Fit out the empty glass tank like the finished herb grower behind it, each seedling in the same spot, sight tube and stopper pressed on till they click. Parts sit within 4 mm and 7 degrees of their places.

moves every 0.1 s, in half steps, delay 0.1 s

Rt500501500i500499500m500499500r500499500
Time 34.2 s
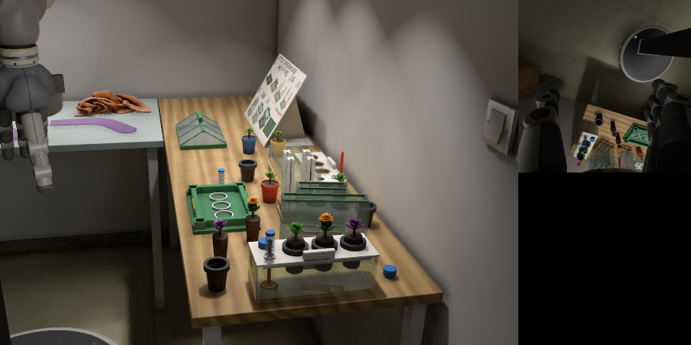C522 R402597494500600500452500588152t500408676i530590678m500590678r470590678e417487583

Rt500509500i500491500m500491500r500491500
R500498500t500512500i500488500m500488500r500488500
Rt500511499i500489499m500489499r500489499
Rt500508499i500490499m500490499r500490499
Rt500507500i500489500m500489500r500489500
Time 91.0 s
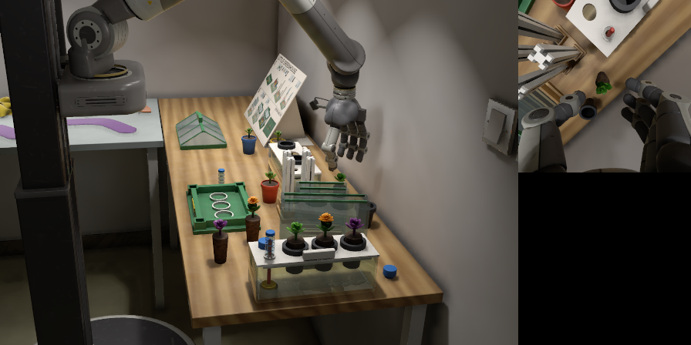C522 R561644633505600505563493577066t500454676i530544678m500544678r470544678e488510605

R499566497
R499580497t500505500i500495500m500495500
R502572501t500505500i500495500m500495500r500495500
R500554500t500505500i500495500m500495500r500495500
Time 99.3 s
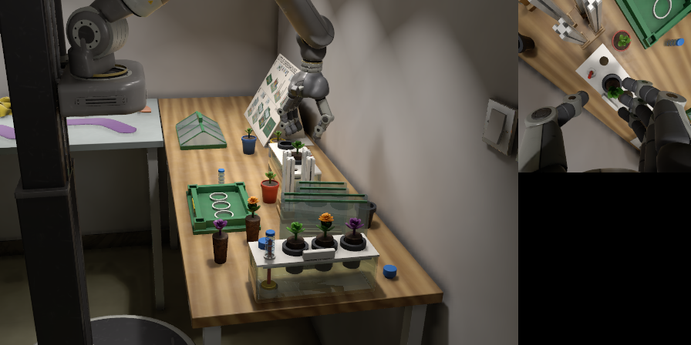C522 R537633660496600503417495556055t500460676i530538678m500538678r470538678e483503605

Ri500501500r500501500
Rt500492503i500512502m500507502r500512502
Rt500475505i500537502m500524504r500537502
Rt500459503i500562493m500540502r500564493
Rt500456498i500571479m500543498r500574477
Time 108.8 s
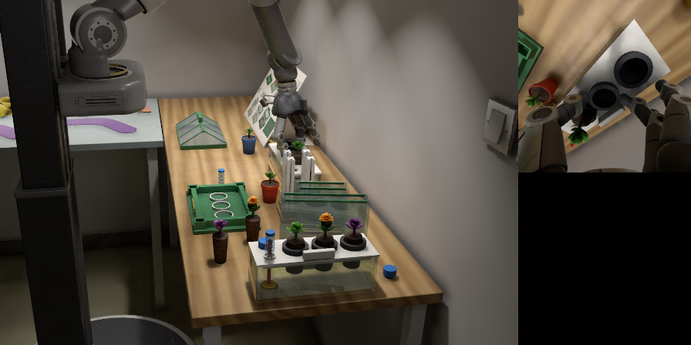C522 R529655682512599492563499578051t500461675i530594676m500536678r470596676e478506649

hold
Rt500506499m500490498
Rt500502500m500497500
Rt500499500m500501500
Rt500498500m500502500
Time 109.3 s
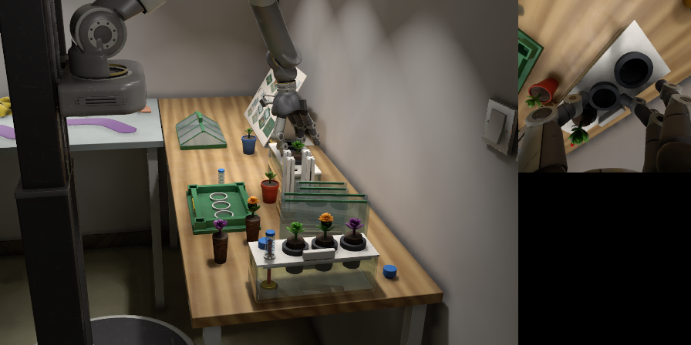C522 R529655682512599492563499578052t500461676i530594676m500536678r470596676e478506649

Rt500497500m500503500
hold
Rt500498500i500502499r500502499
hold
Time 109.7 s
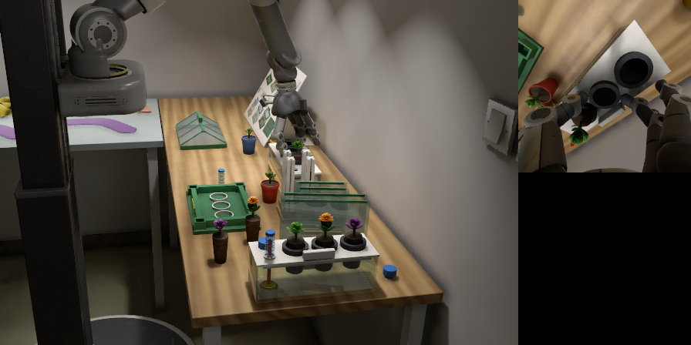C522 R529655682512599492563499578058t500458676i530594676m500539678r470596676e478506649

hold
Ri500511494m500501500r500511494
Ri500511495
Ri500515492r500514491
Ri500515491m500501500r500515490
R500494500t500496500i500515490m500504500r500515490
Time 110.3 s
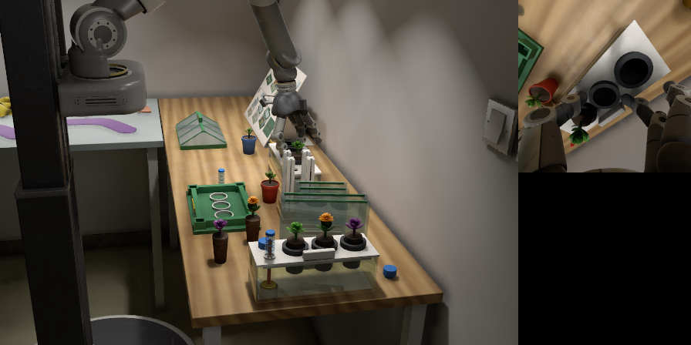C522 R529655682512599492563499578059t500457676i530607670m500540678r470607670e478506649

R497466495i500512491r500512491
R492436487t500497500i500507494e479454466
R480426464502500501500i500503497r500503497e471440453
R466436441i500505496r500504496e462434448
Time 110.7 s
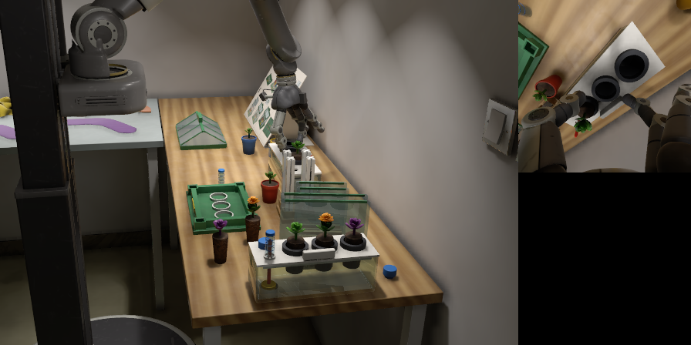C522 R529647681512599492563498578066t500454676i530621660m500543678r470621660e476500646

R456452427501500503500i500505496
R449468418503500503500i500505496r500505496
R448480412503500503500i500501499r500503497
R449488410503500503500r500504496
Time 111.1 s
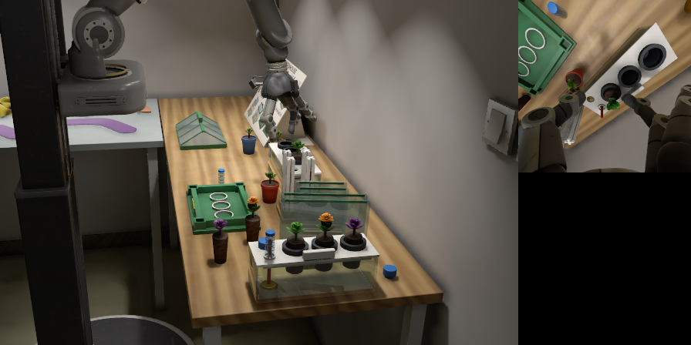C522 R519636666511599494563497578066t500454676i530624657m500544678r470622660e467487634

R451492411503500505500r500501499
R452492409503500505500
R457490406505500504500
R461490406
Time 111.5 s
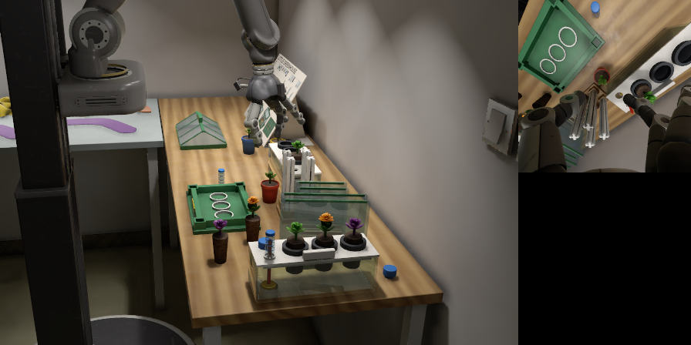C522 R508634646509600497563496578066t500454676i530624657m500544678r470625657e460479622

R466492403503500503500
R471492402503500505500
R477490400503502503500
R484490398503502503500
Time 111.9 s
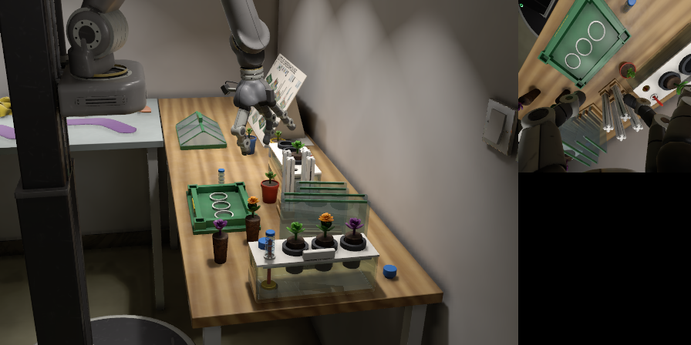C522 R500632625508600500562495578066t500454676i530624657m500544678r470625657e453475607

R495490398503500503500
R501492398505500504500
R504498396505500504500
R505506399503500503500
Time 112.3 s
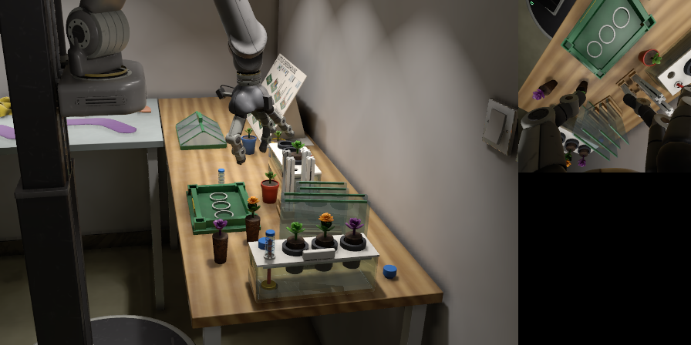C522 R499630603506600504563493578066t500454676i530624657m500544678r470625657e447474591

R505524413
R503540432
R502544463
R500538487
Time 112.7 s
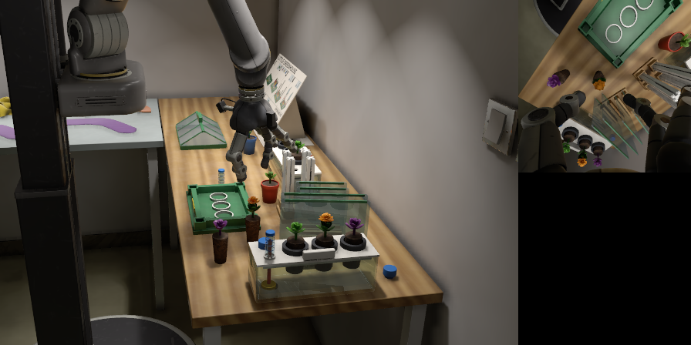C522 R499634584504600506563493578066t500454676i530624657m500544678r470625657e447480578

R500522500
hold
hold
hold
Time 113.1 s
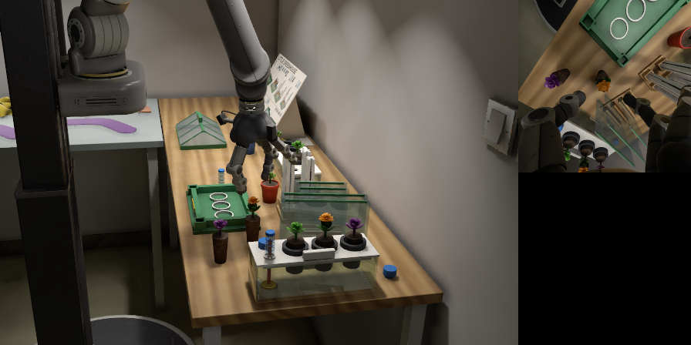C522 R500640582504600506563493578066t500454676i530624657m500544678r470625657e452483576

R499500502
hold
hold
hold
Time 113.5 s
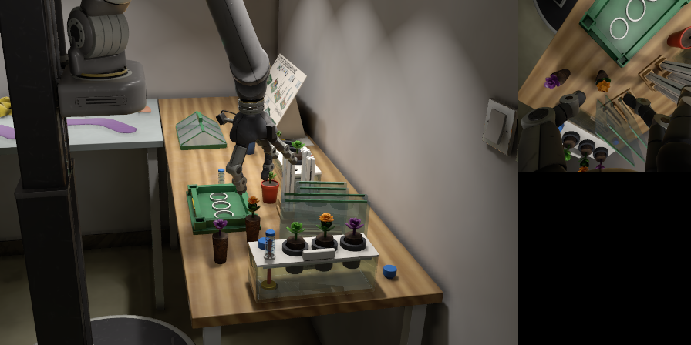C522 R499640582504600505563493577066t500454676i530624657m500544678r470625657e452483576

R499528502t500503500m500495500
R497558501t500516497i500497503m500476495r500496504
R499572502t500506500i500499500m500491499r500499501
R499572502t500520496i500497503m500473493r500496504
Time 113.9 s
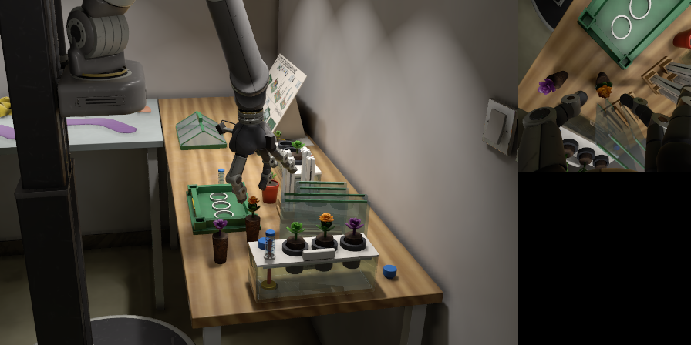C522 R499648582504600505563493578048t500461675i530623658m500532676r470623658e457487576

R499564502t500494502i500502498m500512503r500502498
R500556500t500493501
R498546499t500489502m500519504
R500530500t500494501i500503497m500508501r500504496
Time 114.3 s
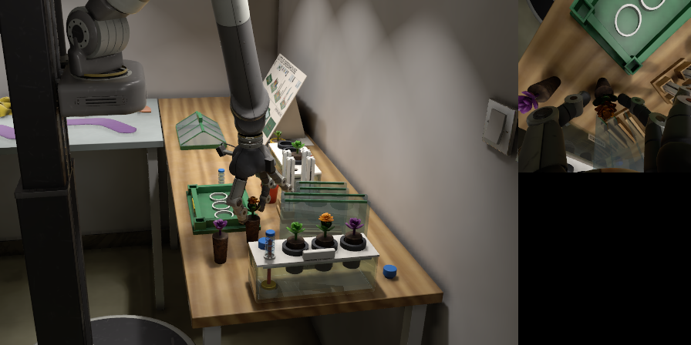C522 R499662583504600506563493577052t500461675i530622659m500536678r470622660e468497575

R498514499
hold
hold
Rm500499500r500503497
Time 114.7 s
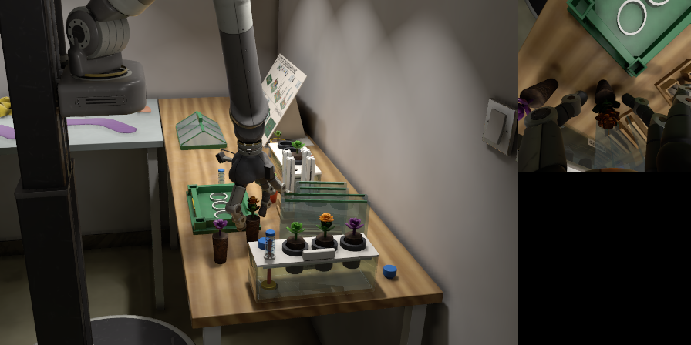C522 R499665582504600505563493577061t500457676i530622660m500541679r470622660e471500576

hold
Rt500505500i500503497m500495500
Rt500512500m500487500
Rt500513500
Rt500513500m500487500
Rt500503499i500503497m500497499
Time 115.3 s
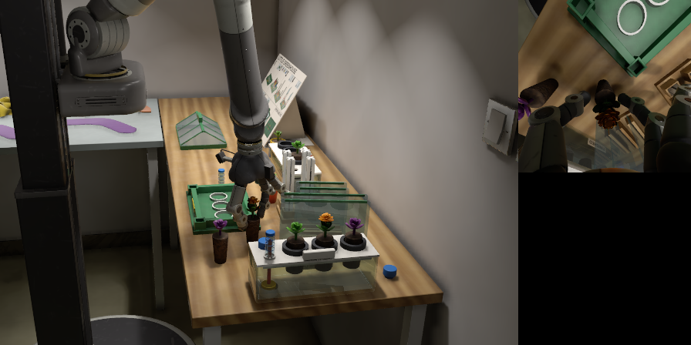C522 R499665582504600505563493577043t500465676i530621660m500531679r470621661e471500576

Rt500505499i500501499m500492498r500501499
Rt500504498i500497503m500491497r500497502
Rt500505499i500494504r500495504
Rt500506499i500494505r500495504
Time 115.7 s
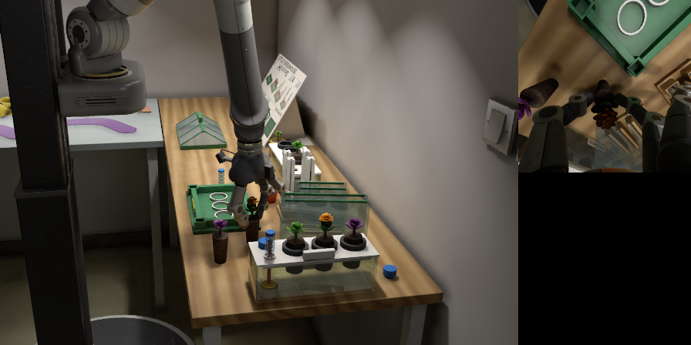C522 R499665582504600505563493577034t500469676i530619662m500527678r470619662e471500576

Ri500494504r500497502
Ri500492505
R500494500i500496503
R502462501
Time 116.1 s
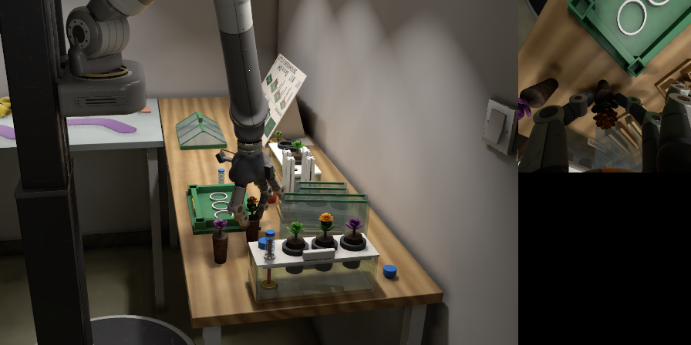C522 R499665582504600505563493577033t500470676i530610669m500527678r470610669e471500576

R502426501
R500402500r500503498
R497396501
R500394506
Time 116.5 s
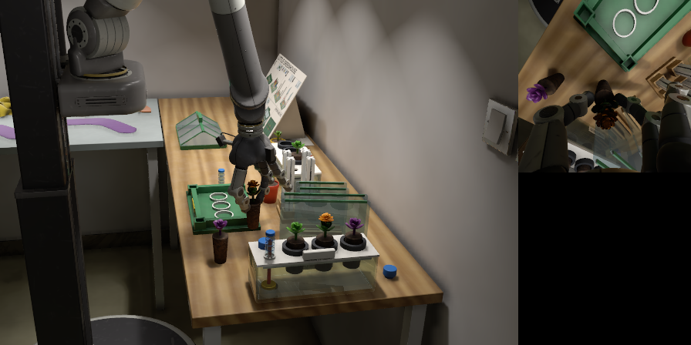C522 R499651582505600505563493578033t500470676i530611669m500527678r470607671e461489576

R499396516
R498406539
R498420566
R497442587e466468548
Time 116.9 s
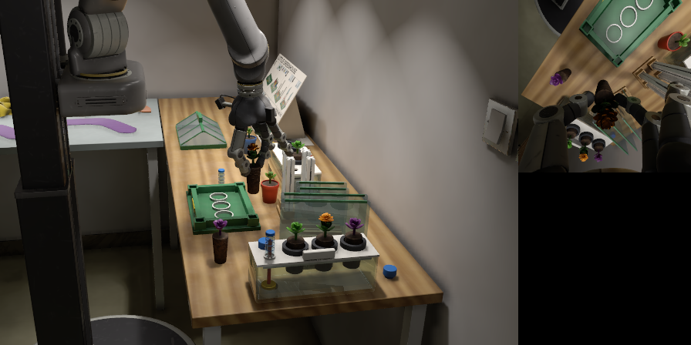C522 R499628587505600505563493578033t500470676i530611668m500527678r470609670e443476582

R497464600501498503500
R497480606501496503500
R502488610500496500500
R509492608
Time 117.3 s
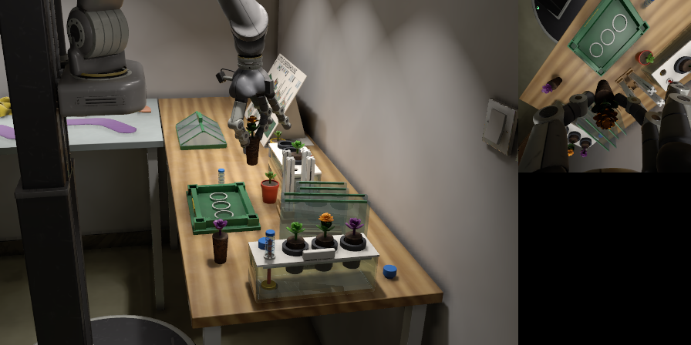C522 R498619607504600505562494578033t500470676i530611668m500527678r470609670e439470593

R516492606502498501500
R525494605502496501500
R534494603
R539494601500496500500
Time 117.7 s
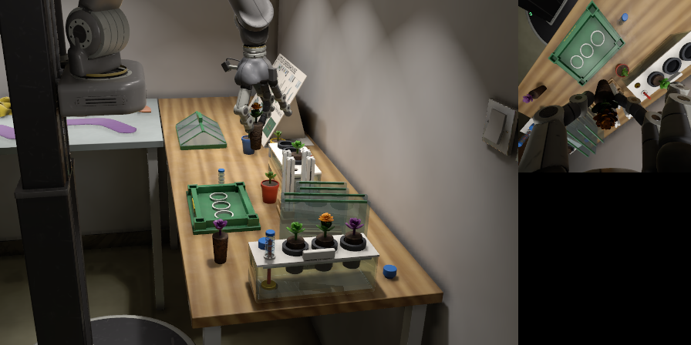C522 R502617631504600504560494580033t500470676i530611668m500527678r470609670e444470602

R544492598
R550492594
R554494593503498499500
R557500592501496498500
